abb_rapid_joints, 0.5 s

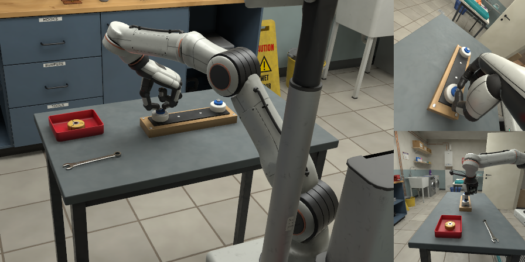R joints -24 37 63 -74 119 77, 680 131 71, 1 0 -100, -5 -100 0, 0, tips 24 52 155, 26 79 157, 9 64 91, -14 59 82, -31 59 74. Torso joints 376. Camera -654 622 791, 79 -37 -49, -39 -92 6
MoveAbsJ [-23.8,37.2,62.7,-73.9,119.4,77.3], vmax, fine, tool0;
g_MoveTo 0.0;
Set_thumb [24.0,51.8,154.7];
Set_index [26.2,79.4,156.8];
Set_middle [8.8,63.6,91.1];
Set_ring [-14.1,59.5,81.7];
Set_little [-30.8,58.7,74.0];
Set_torso [376.3];

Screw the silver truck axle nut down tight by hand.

MoveAbsJ [-24.1,29.8,74.4,-68.0,101.0,74.3], vmax, fine, tool0;
g_MoveTo 3.3;
Set_thumb [24.6,47.8,154.3];
Set_index [26.1,83.3,156.7];
Set_middle [8.8,63.0,92.8];
Set_ring [-14.1,59.5,83.7];
Set_little [-30.9,58.3,75.8];
